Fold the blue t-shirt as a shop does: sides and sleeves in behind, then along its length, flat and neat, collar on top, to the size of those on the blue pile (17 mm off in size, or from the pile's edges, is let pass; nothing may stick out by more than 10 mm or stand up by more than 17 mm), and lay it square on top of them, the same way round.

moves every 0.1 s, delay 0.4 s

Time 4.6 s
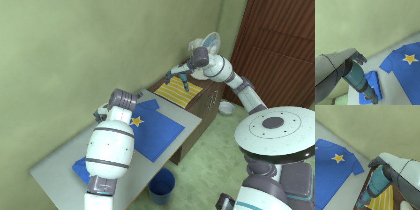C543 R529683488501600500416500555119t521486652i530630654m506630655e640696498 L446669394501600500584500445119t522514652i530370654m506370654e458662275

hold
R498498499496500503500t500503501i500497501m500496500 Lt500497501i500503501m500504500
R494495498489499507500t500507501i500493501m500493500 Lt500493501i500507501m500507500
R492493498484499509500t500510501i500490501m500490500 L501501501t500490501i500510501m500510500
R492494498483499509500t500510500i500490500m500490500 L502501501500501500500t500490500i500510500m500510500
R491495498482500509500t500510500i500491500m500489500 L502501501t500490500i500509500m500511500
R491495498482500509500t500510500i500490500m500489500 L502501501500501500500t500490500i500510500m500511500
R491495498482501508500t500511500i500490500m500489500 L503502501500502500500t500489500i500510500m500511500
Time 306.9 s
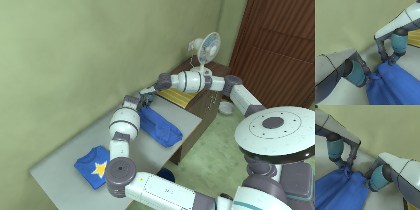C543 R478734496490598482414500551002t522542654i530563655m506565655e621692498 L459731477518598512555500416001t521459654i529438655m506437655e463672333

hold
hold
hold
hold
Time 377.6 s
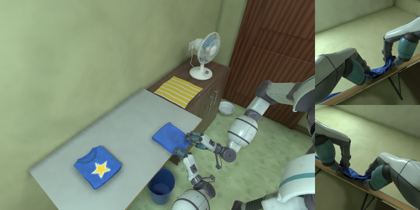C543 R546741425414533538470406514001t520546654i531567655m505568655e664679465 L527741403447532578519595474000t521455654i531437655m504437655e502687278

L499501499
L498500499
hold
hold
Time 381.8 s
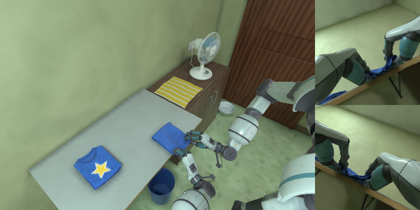C543 R546739425414536537468407516001t520546654i531567655m505568655e665678466 L526738402447536577522593471000t521455654i530437655m505438655e500685276

R497486503497500496500 L496486502497500496500
R497486503497500496500 L496486502496500496500
R496485503496500495500 L496485503496500495500
R496484503496499495500 L496485504496500495500
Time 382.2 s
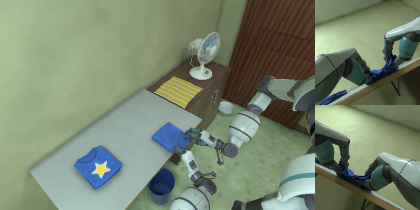C543 R545735425416541536463409519001t520546654i531567655m505568655e666674468 L526734403450542576527591468000t521455654i530437655m505438655e498682274

R496484504496499495500 L495484504496500495500e491486499
R495484504496500495500 L495484505496500495500
R493483505496500495500 L493483506496500495500
R493483506496500495500e501484508 L493484505496500495500
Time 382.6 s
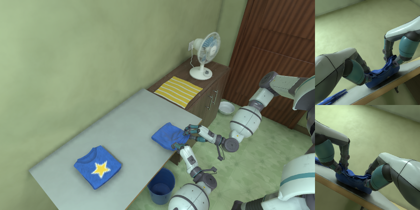C543 R543729426419549533457413524001t520546654i531567655m505568655e669669471 L524728404452549573533587463000t521455654i530437655m505438655e495677272

R493483506495500494500 L492483505496500495500
R492483506495500494500 L492483506495501494500e490483500
R491483506495500494500 L491483507495500494500e490481501
R491483507495500494500 L490484507495500494500e491481501
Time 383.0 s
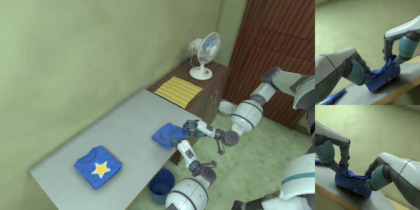C543 R541722428423557530451418529001t520546654i531567655m505567655e671663474 L522721406456557570539582458000t521455654i530437655m505438655e491672272

R490483508495500494500 L489483507495500494500e491481500
R490485507495499494500 L490484506495500494500e491482501
R488483507495499494500 L489484507495500493500
R488483508495500493500 L488484508495500493500
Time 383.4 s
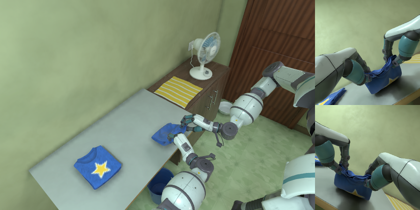C543 R538715431429565526444425535001t520546654i531567655m505567655e671656477 L518715409462565566545575452000t521455654i530437655m505438655e487665271

R488485507495500493500 L487485508494500494500
R487485507495500493500 L487485507494500494500
R487484507495500493500 L487485507494500493500e491476503
R487484507495500493500 L486485507495500493500e491474504
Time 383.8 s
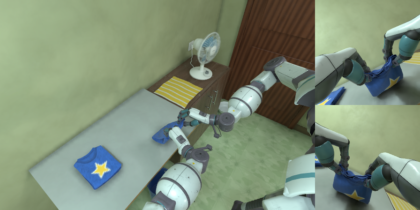C543 R533709434435573520437433540001t520546654i531567655m505567655e671650480 L514708412468573561552567447000t521455654i530437655m506438655e484657272

R486484507495500493500 L485485507495500493500
R486485506494500493500 L486486506494500493500
R486485506494500493500 L486485506494500493500
R487484506495500493500e487484505 L486484505494501493500
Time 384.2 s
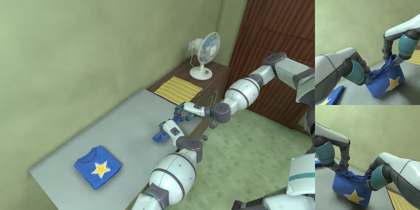C543 R528703437443581514431443545001t520545654i531566655m505567655e668644482 L509702415476580554558557442000t521455654i530437655m506438655e480649273

R487484505495500494500e486484505 L485484504494501494500
R486484503495500494500 L485485504494500494500
R485485502495501493500 L485486504495500493500e496474502
R485485502495501493500 L485485503495501493500
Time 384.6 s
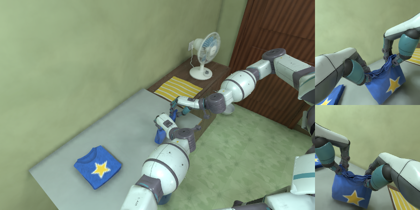C543 R522697440451587507426454549001t520545654i531566655m505567655e664638484 L503696417484586548563546438000t521455654i530437655m506438655e477639274

R485485500495500494500 L484486500495501494500
R486487499495500494500 L485488498495500494500
R485486497495501494500 L484487497495500494500
R485487496496501494500 L483486496495501495500
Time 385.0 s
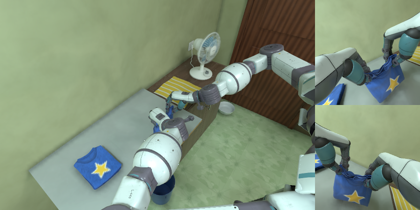C543 R517691441460592501423465553001t520545654i531566655m505567654e657633486 L497690419493591541567535434000t521455654i530437655m506439655e475629274

R484488493496500495500 L483487494496501495500
R483488491496501495500 L483489492496501495500
R483489490497501495500 L483489490496501496500e500479491
R483490488497501496500e473492498 L482490488496501496500e501479489
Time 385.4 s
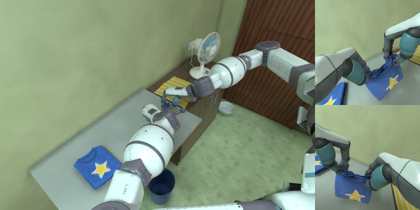C543 R511686440468595494421476556001t520545654i531566655m505566654e650628487 L491685418501594534569524431000t521455654i530437655m506439655e474619273

R482491486497501497500e473492497 L481491486497500496500e502483487
R481490484497500497500 L481491485497501497500e502486485
R482493483497500497500 L480492483497501497500e502488484
R481493481498501497500 L479493482497501497500e503490483
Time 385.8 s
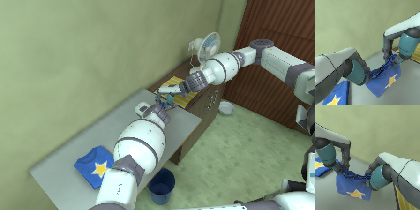C543 R504681436475596489420485558001t520545654i531566654m505566654e639626487 L484680414508595529569515429000t521455654i530437655m506439655e474611269

R480493480498501497500 L479492481498501498500e504490482
R480493479498501498500 L479493480498501498500e505491481
R481496477499501498500 L480497478498500498500e504494481
R479494476499501499500 L479495477499500498500e505494480
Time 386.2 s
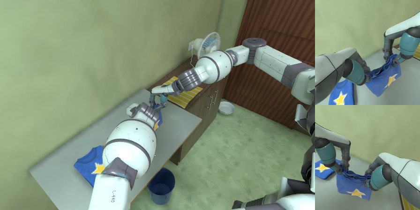C543 R496678429479597485420491559000t520545654i531566654m505566654e628623485 L476677407513596524569509428000t521455654i530437655m506439655e474605263

R479497476499501499500 L478497476499501498500
R478496475499501499500 L476495476499501499500
R479498474 L477498475
R478499474499501499500e468500485 L478499475499501499500
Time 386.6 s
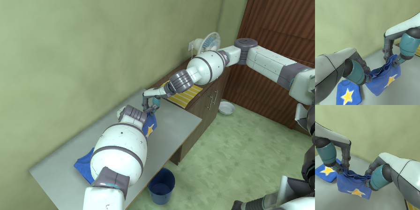C543 R487675420481597483420495560000t520545654i531566654m505566654e614622482 L467674398516596522568505427000t521455654i530437655m506439655e476601255

R478498474e469498484 L477499475
R479498474500501500500e470499483 L478499475499501500500
R479499474e471501482 L478500475
R480500474e472501481 L478500475500501500500
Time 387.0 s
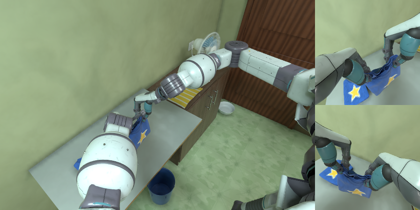C543 R478674409483597482421497561000t520545654i531566654m505566654e600623476 L457673388518596521568503426000t521455654i530437655m506439655e479600246

R480501475500501500500e473501481 L479500476
R480501476e475501481 L479501477
R481502477e476502482 L481503478
R482501478500501501500e478501482 L481501478500501500500
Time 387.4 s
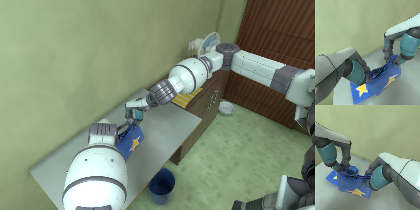C543 R469674398483597482422498562000t520545654i531566654m505566654e587622469 L448673377518596519566502425000t521455654i530437655m506439655e481601238

R484502480 L483502480
R485500480 L483501482
R486502482 L485503483
R487503484 L487503484e503500494
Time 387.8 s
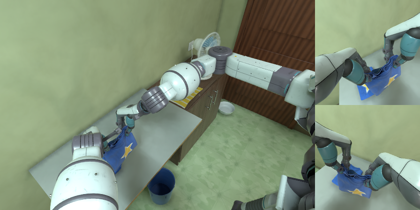C543 R460674388483597482422498563000t520545654i531566654m505566654e576623461 L439673367519596520566503425000t521455654i530437655m506439655e484602231

R488502486 L488502485
R489502486 L488501487
R491502488500501500500 L490503488
R492503489e491498490 L491503490
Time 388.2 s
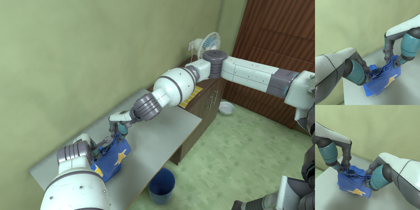C543 R453675380483597482423498563000t520545654i531566654m505566654e568624454 L432674360519596520565503424000t521455654i530437655m506439655e486604227

R493502492 L493502491
R494501493 L494501493
R495502494 L495502494
R496501496 L496501496
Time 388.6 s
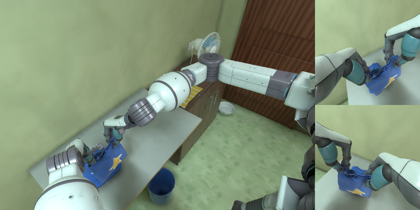C543 R449676375483597482423498564000t520545654i531566654m505566654e563625448 L428675354519596520565503424000t521455654i530437655m506439655e487604224

R498501497 L498501497
R499500498 L499501498
hold
hold
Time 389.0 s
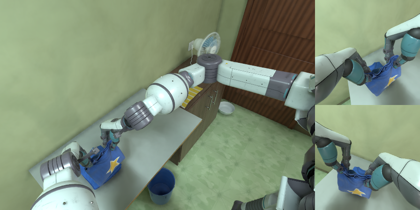C543 R446677372482597483423498564000t520545654i531566654m505566654e560625445 L425676351519596520565503424000t521455654i530437655m506439655e487605223

R500500500
hold
L499500500500501500500
hold
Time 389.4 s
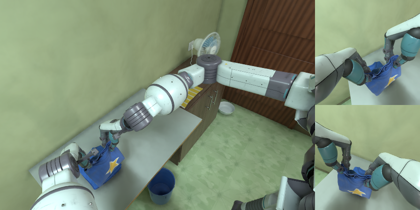C543 R446677371482597483423497564000t520545654i531566654m505566654e559625444 L425676351519596520565503424000t521455654i530437655m506439655e488605223

L500500500
hold
hold
hold
L500499500
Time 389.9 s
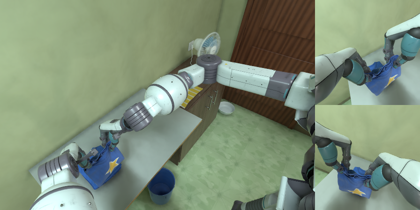C543 R446677371482597483423497564000t520545654i531566654m505566654e559625444 L425676351519596519565503424000t521455654i530437655m506439655e488606223

R500499500 L500498500
R500498500
Re497503503 Le499502498
Re495506505 L500499500e498506497
Re494510506 Le497509496
R499494500e493507506 Le498509495
R500496500e493509506 Le498511496
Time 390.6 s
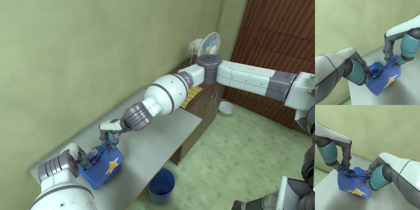C543 R446677371482597483423497564000t520545654i531566654m505566654e559625444 L425676351519596519565503424000t521455654i530437655m506439655e488605223

Re492512506 Le497514496
Re492512506 Le498515496
Re491514506 Le498517496
Re491515506 Le497519496
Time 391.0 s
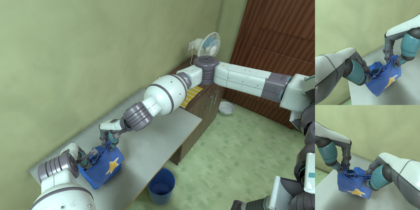C543 R445677371482597482423497564000t520545654i531566654m505566654e557628446 L424676351519596520565503424000t521455654i530437655m506439655e487608222

Re491516505 Le497520497
R500498500e491515504 Le498519497
Re492515504 Le497520498
Re492515503 Le498521499
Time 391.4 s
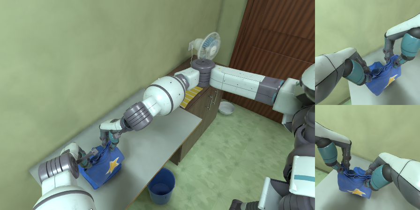C543 R446677371482597482423498564000t520545654i531566654m505566654e554634449 L425676351519596520565503424000t521455654i530437655m506439655e486615220

Re493514502 Le498520499
Re493514502 L499500500e498518500
R501500500e493514502 Le497519500
R501501500e493515501 Le497520501
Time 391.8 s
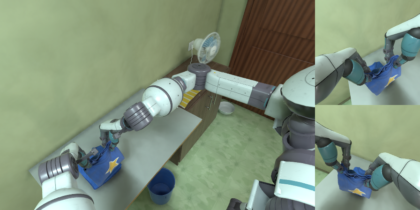C543 R446677371482597482423498564000t520545654i531566654m505566654e550641451 L425676351519596519565503424000t521455654i530437655m506439655e485624219

Re494514501 Le497519501
Re494512500 Le497518501
Re495512500 L500500500e497518501
R500500500e495511500 Le498516502
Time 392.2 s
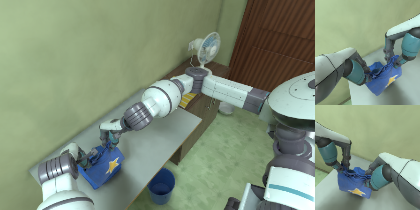C543 R446677371482597482423498564000t520545654i531566654m505566654e547647452 L424676350519596519565503424000t521455654i530437655m506439655e484632219

Re495511500 L500501500e497516502
Re495512500 Le497517502
Re495511499 Le497517503
R500500500e496511500 Le497517503
